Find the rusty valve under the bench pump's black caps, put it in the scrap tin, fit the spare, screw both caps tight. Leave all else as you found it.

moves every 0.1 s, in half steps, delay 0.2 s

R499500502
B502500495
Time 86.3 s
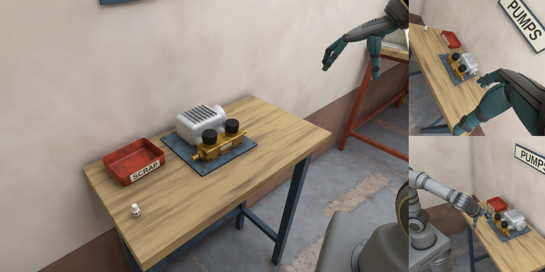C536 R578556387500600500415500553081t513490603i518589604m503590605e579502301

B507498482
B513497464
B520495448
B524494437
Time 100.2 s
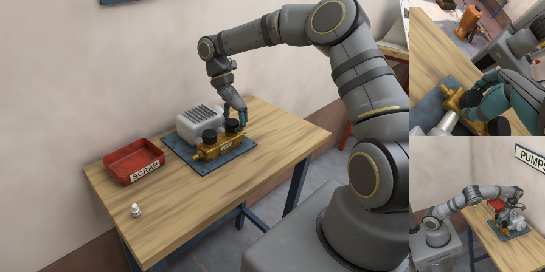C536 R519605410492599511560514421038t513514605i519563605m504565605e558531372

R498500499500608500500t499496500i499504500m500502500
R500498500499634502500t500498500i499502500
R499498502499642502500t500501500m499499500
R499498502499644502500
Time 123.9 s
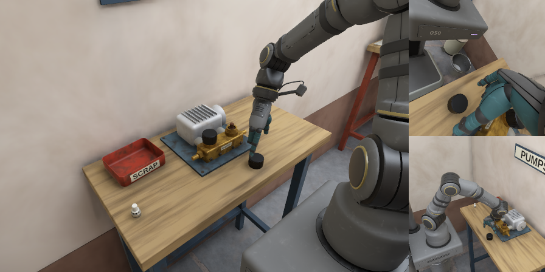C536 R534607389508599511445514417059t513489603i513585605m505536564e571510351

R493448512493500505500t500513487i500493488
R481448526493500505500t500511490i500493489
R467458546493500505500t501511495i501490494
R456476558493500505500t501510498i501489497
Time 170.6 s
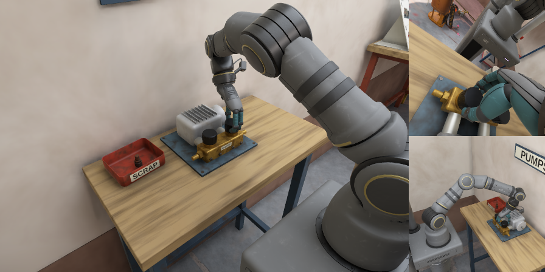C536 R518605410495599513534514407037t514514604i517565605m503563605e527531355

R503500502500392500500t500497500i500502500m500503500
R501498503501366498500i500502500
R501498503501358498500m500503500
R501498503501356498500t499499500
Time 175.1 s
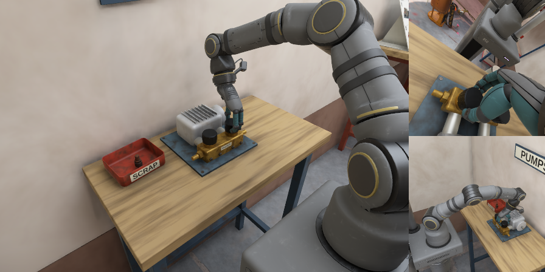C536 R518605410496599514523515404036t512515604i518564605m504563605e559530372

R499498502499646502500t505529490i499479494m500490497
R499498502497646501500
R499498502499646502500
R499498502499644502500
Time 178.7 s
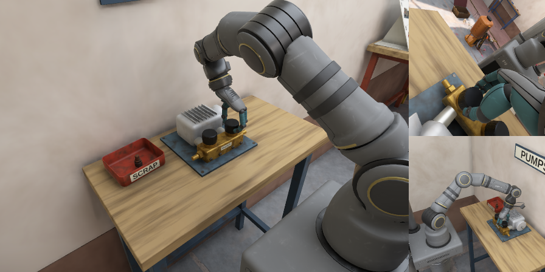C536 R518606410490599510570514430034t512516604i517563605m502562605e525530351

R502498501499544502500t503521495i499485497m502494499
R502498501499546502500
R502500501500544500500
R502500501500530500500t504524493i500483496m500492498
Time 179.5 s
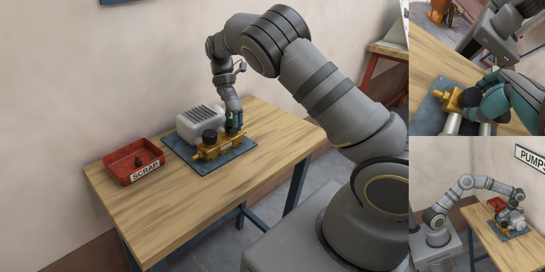C536 R518606410495599513531514406034t512516604i518563605m503562605e527532355

Rt503523494i500484496m501493498
Rt501508499i500494500m500498500
R502500501502498501500t500499500i501500500m500501500
R502500501502496501500t500499500i500501500m500501500
R502500501502492501500t500498500i500502500m500502500
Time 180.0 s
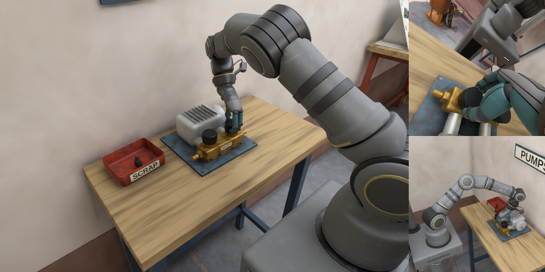C536 R518606410495599513531514406035t512516604i517563605m503562605e527532355

R502498501500482500500t500498500i500502500m500502500
R502498501500466500500t500496500i500504500m500504500
R502500501500434500500
R502500501500402500500i500501500
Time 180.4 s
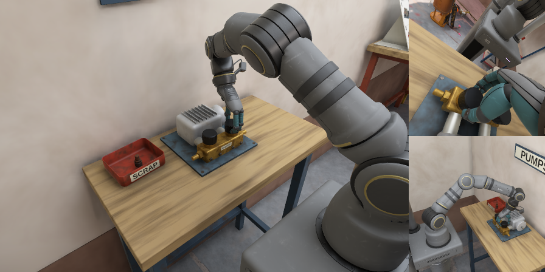C536 R519606410494599513535515408040t512513604i517566605m503564605e527531355

R501500503500382500500t500499500m501501500
R501498503501374498500t500501500
R501498503503372499500
R501498503503372499500
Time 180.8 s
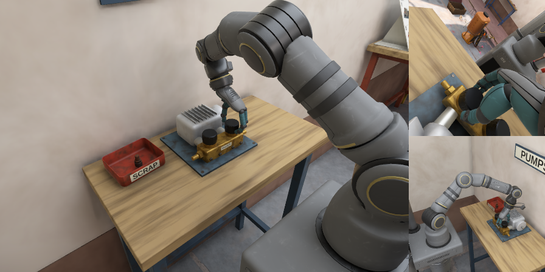C536 R519606410489599509575515435046t512510604i517568605m503567605e525529351

R501500503500372500500
R501500503501374498500
R499500502501374498500
R499498502501374498500
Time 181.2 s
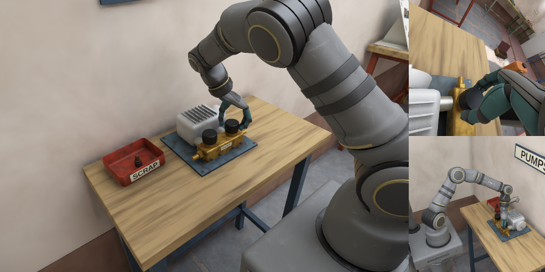C536 R519606410485599500599515505045t512511604i517568605m504567605e527521341

R499498502500372500500
R499498502500380500500
R499500502502414501500
hold
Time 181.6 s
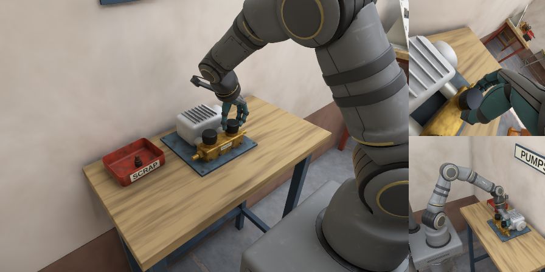C536 R518606410490599490568514572045t512511604i517568605m504567605e536512335

hold
hold
hold
R502498501500506500500t500503500i501497500m500497500
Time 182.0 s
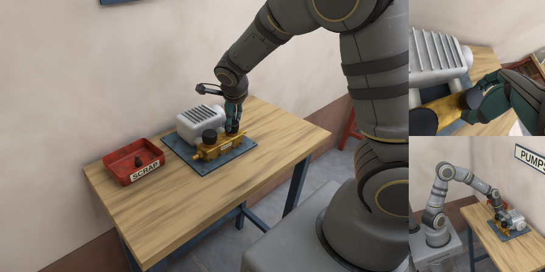C536 R518606410494599488536514592045t512511604i517568605m504567605e542509334

R502500501500514500500t500505500i501495500m500495500
R502500501500528500500i500495500m500495500
R500500500500540500500t500505500i500495500m500495500
R500500500497548501500t501505499m500498499
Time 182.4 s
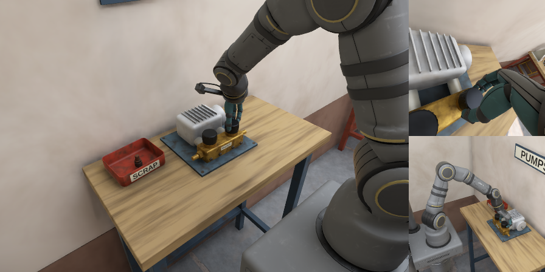C536 R519606410494599488541513590039t512514604i518565605m504564605e542509334

R501500498497548501500t502516497i499490498m500494498
R501500498500548500500t503527493i499483496m500491497
R501500498500546500500t504529491i499481495m500489497
R500500500500546500500t504529491i499479495m500488497
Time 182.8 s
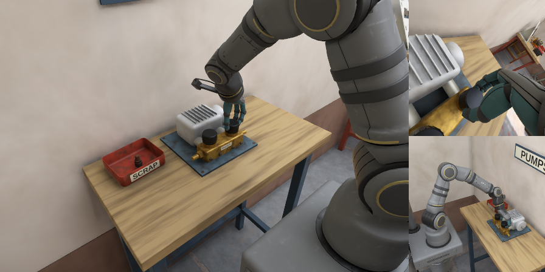C536 R519606410490599489563514576036t512516604i518564605m504563605e538511335

R500500500499546502500i499479494
R500500500500548500500
R500500500500548500500
R500500500498546499500
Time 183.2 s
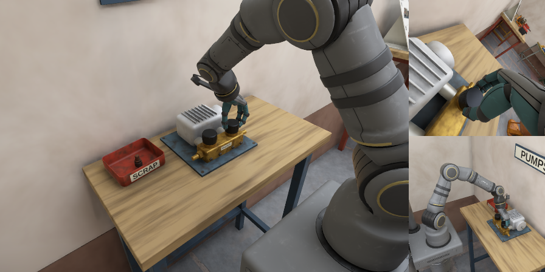C536 R519606410488599493582514556034t512517604i518563605m503563605e534514336

R500500500497546501500
R500500500499546502500
R500500500499546502500
R500500500499546502500
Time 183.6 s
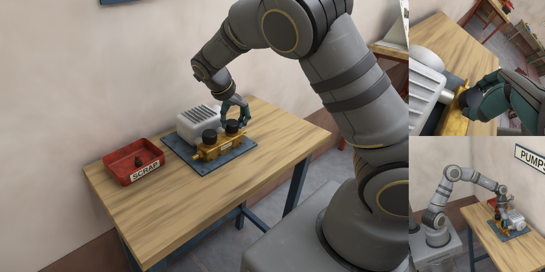C536 R519606410487599496594514531034t512516604i518563605m503563605e530518338

R500500500499546502500
R500500500500546500500
R500500500500546500500
R498500499500548500500
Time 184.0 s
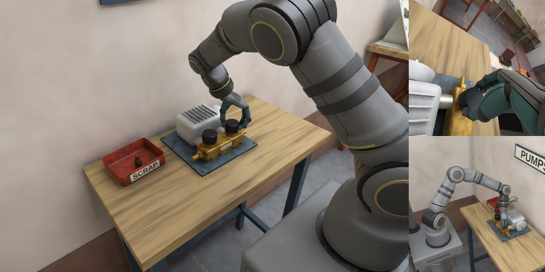C536 R519606410486599500599514504034t512516604i518563605m503563605e527521341

R498500499499548502500
R500500500499548502500
R500498500499546502500
R499498497499546502500
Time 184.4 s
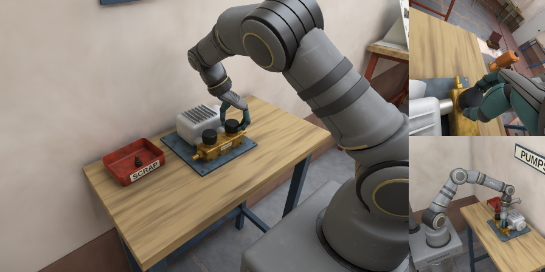C536 R519606410486599504596514476034t510517604i518563605m503563605e525525344

R499498497499546502500
R499500497499538502500
R500498500500492500500t510529490
hold
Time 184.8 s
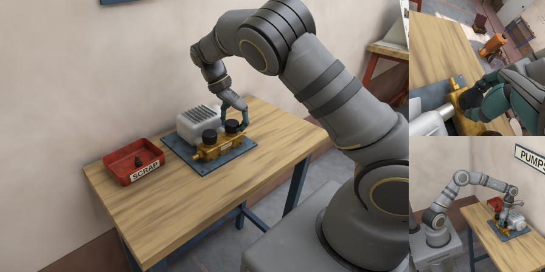C536 R519606410488599507586514452034t508517604i519562605m503563605e525527348

hold
hold
hold
Rt506521495i498486497m501492498
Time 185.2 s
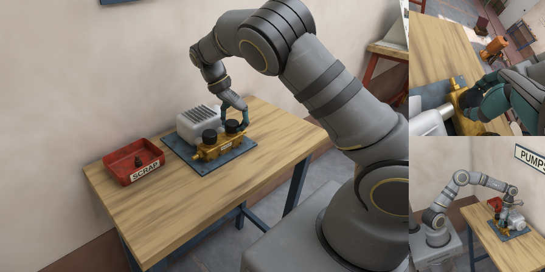C536 R519606410488599506589514457034t510516604i519562605m503563605e524527347

Rt502506499i499496499m500498499
Rt500499500i500501500m500501500
Rt500499500i500501500m500501500
Rt500498500i500501500m500501500
Rt500498500i500502500m500502500
Rt501493500i500506500m500506500
Rt502494500i499507500
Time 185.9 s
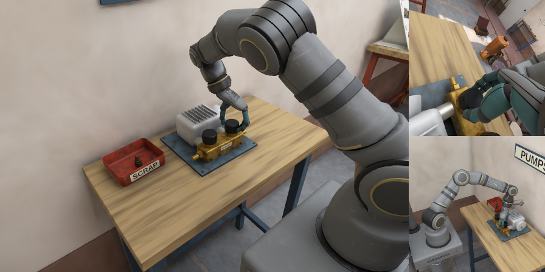C536 R519606410487599506589514458039t510514604i519565605m503565605e525527347

Rt502497500i499504500m500503500
Rt502500500i499500500
R502496501500498500500i499498500m500499500
R502480501500490500500
R499462497500482500500
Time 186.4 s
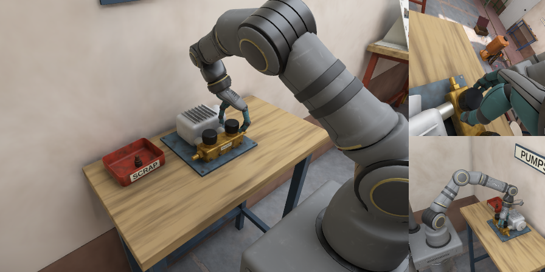C536 R519606410487599507589514457049t512509604i519571605m503570605e525527347

R485444487500474500500
R465442473500468500500
R442458456500466500500
R430482446500464500500
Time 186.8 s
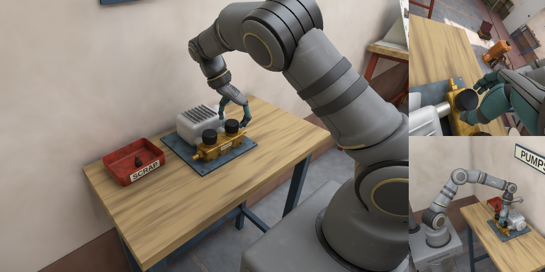C536 R518601410487599506593514465048t512509604i518569605m503569606e526524345

R429506443500464500500
R440524452498464499500
R461538471500464500500
R482546487499466502500
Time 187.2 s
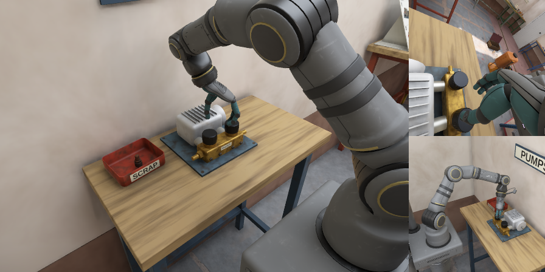C536 R507596401486599503598514486048t512509604i518569605m503569606e526520337

R495544497499468502500
R500534500500474500500
R500520500500484500500
R502508501500492500500
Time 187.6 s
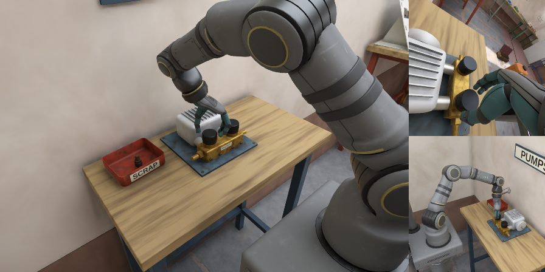C536 R502603397485599499599515506048t512509604i518569605m503569606e525521335

hold
hold
R501500503
hold
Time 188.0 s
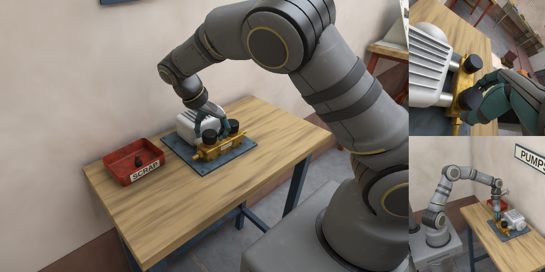C536 R502605397486599498598514514048t512509604i518569605m503569606e524521334

Rt500503500i500497500m500496500
R502500501500502500500t500505500i500495500m500495500
Ri500495500m500495500
Rt500505500i500495500m500494500
R502498501500504500500t500504500i500501500m500494500
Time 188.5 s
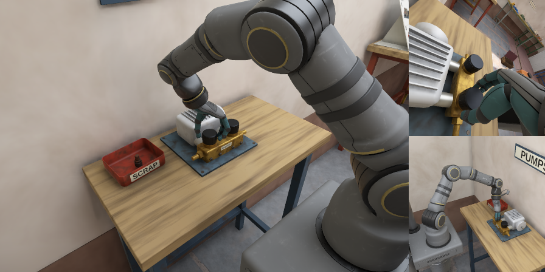C536 R502606397486599498598514513043t512511604i518567605m503566606e524521334

Rt500504500i500501500m500499500
R500500500500506500500t501506499i500495499m500498499
R500500500500508500500t501515497i499488498m501494498
R502500501500512500500
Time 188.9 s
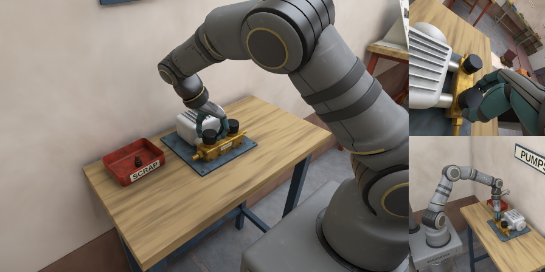C536 R502606397486599498598514512038t512514605i518566606m503563606e524521334

R502498501500518500500t501516497i499488498m500493498
R500498500500524500500t502518496i500488498m500493498
R500498500500534500500t503519495i500487497m500492497
R500498500500540500500t504522494i499486497
